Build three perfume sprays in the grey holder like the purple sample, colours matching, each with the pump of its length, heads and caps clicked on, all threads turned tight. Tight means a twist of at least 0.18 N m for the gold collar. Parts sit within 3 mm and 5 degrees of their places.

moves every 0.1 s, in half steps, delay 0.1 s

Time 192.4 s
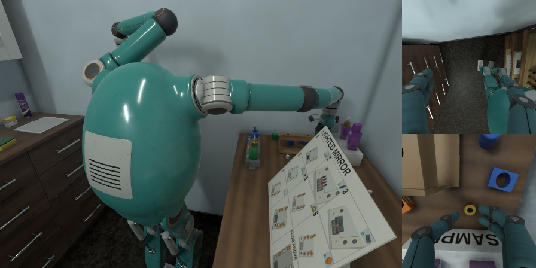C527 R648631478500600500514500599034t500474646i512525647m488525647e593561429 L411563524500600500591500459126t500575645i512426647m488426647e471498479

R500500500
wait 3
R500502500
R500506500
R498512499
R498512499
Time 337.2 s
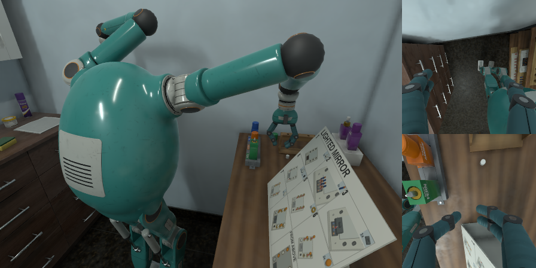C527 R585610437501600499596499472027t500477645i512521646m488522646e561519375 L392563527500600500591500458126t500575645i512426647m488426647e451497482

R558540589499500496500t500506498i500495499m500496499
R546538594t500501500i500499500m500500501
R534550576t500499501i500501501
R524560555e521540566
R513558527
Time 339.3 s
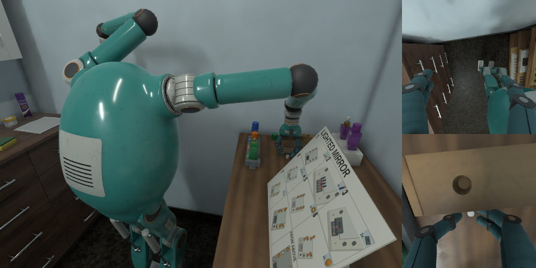C527 R601635461503600499596497473024t500479646i512520647m488521647e574539401 L392563527500600500591500458126t500575645i512426647m488426647e451497482

R500510500
R500508500
R500506500
R500506500
R500506500
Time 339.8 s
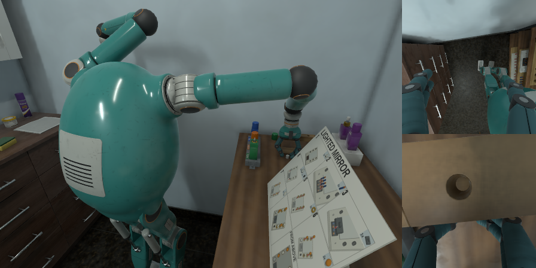C527 R601637461503600499596497473024t500479646i512520647m488521647e574540402 L392563527500600500591500458126t500575645i512426647m488426647e451497482

R500506500
R500500500
Rt500499500
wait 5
R500498500t500504500i500495500m500495500
Rt500505500
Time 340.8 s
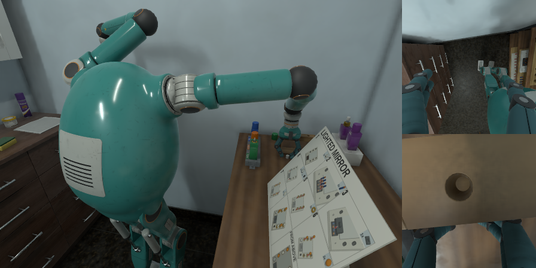C527 R601638461503600499596497472025t500478645i512520647m488521647e574541402 L392563527500600500591500458126t500575645i512426647m488426647e451497482

Ri500495500m500495500
Rt500505500i500494500m500494500
Rt500505500i500495500m500495500
Rt500505500i500495500m500495500
Rt500501499i500498499m500498499
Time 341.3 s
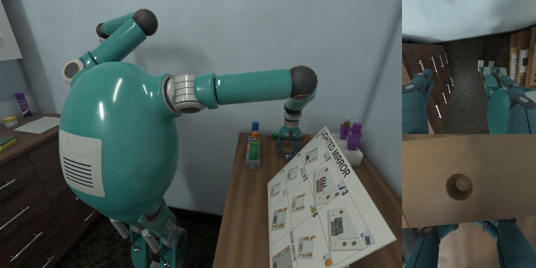C527 R601637461503600499596497473011t500485645i512513647m488514647e574540402 L392563527500600500591500458126t500575645i512426647m488426647e451497482

Rt500504498i500496498m500496498
Rt500507497i500494498m500494498
hold
Ri500496499
hold
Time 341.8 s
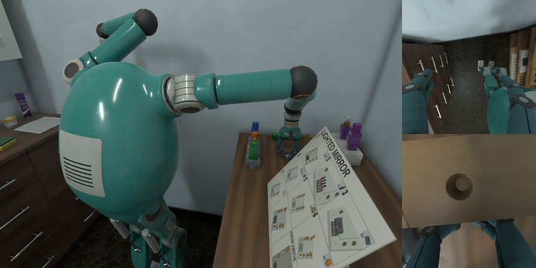C527 R601637461503600499596497472004t500488644i512509646m488511646e574540402 L392563527500600500591500458126t500575645i512426647m488426647e451497482

Rm500494498
hold
hold
R498484499
R496464499
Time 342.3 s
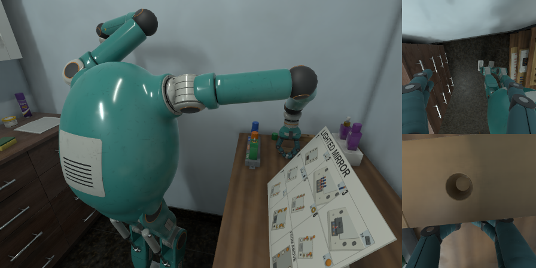C527 R601637461503600499596497472004t500488644i512509646m488510646e574540402 L392563527500600500591500458126t500575645i512426647m488426647e451497482

R482440497
R463424491
R439420487
R422422482
R414426480
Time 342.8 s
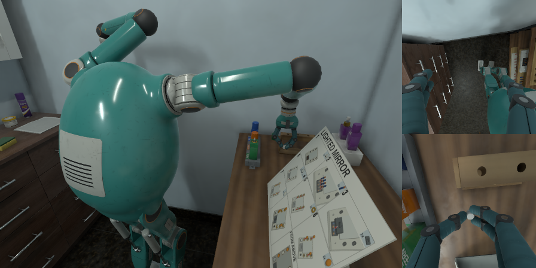C527 R593622459504600499596496472004t500488644i512509646m488510646e572532394 L392563527500600500591500458126t500575645i512426647m488426647e451497482

R412426479
R412426481
R414430482
R422456482
R434488483
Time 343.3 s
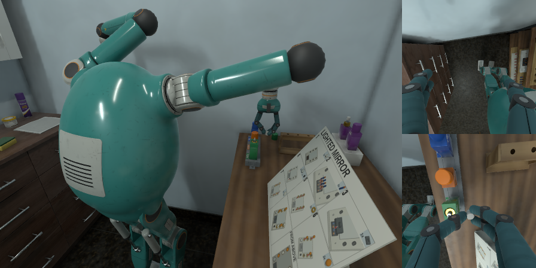C527 R570602454504600499596496473004t500488644i512509646m488510646e566523383 L392563527500600500591500458126t500575645i512426647m488426647e451497482

R461516491
R486530498
R498524501
hold
hold
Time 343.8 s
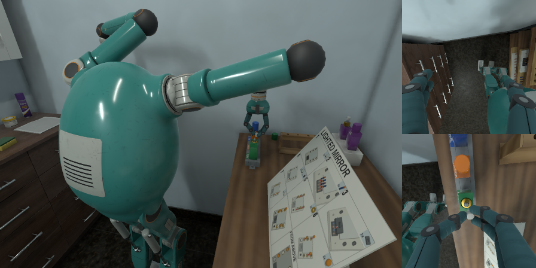C527 R561604452503600499596497472004t500488644i512509646m488510646e565523382 L392563527500600500591500458126t500575645i512426647m488426647e451498482

R500500500
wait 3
R499500502
R498500506498500499500
R497500510
R497502512496500499500
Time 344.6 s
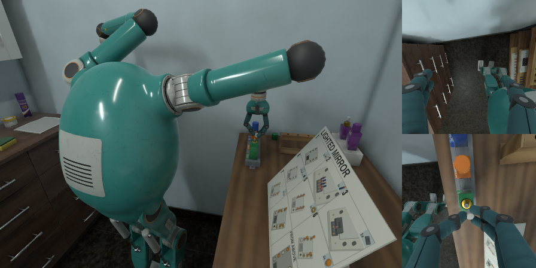C527 R561604453503600499596496472004t500488644i512509646m488510646e566523383 L392563527500600500591500458126t500575645i512426647m488426647e451497482

R495502509
R496504507498500499500
R498504506
R499506502
R500508500
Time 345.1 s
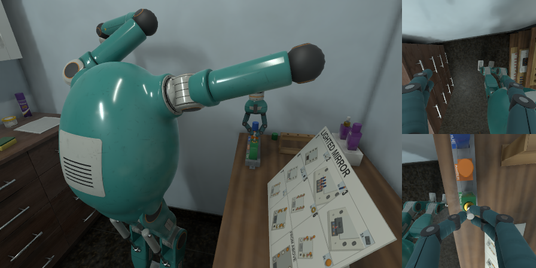C527 R560605455504600497596495473004t500488644i512509646m488510646e568525386 L392563527500600500591500458126t500575645i512426647m488426647e451497482

R500508500
R500506500
R500506500
R500506500
R500506500
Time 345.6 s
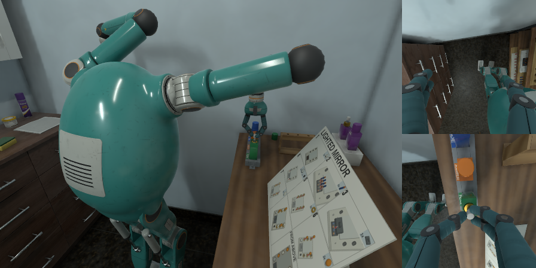C527 R560607455504600496596495472004t500488644i512509646m488510646e568525387 L392563527500600500591500458126t500575645i512426647m488426647e451497482

R500506500
R500506500
R500506500
R500506500
Rm500494497
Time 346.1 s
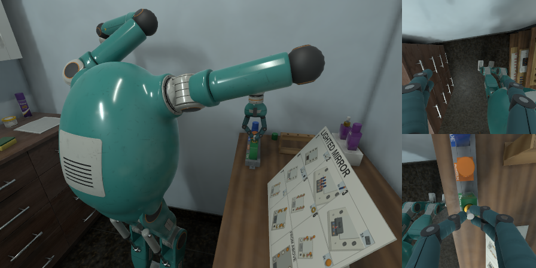C527 R560608455504600497596495473004t500488644i512509646m488510646e568526387 L392563527500600500591500458126t500575645i512426647m488426647e451497482

R500500500
hold
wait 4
Rt500505498m500495498
Rt500502499i500499499m500498499
Rt500499500i500501500m500501500
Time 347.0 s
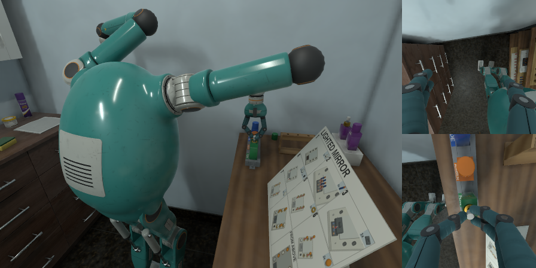C527 R560609455504600497596495473004t500488644i512509646m488510646e568526387 L392563527500600500591500458126t500575645i512426647m488426647e451497482

Rt500498500i500502500m500502500
Rt500497500i500503500m500503500
Rt500496500i500504500m500504500
Rt500497500
Rt500499500
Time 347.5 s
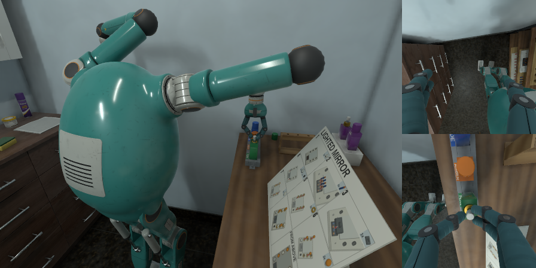C527 R560609455504600497596495473011t500484645i512512646m488514646e568526387 L392563527500600500591500458126t500575645i512426647m488426647e451497482

Rt500499500i500503500m500502500
R500492500i500503500
R500480500t500499501
R502474499t500499501
R507476498
R516484496503500503500
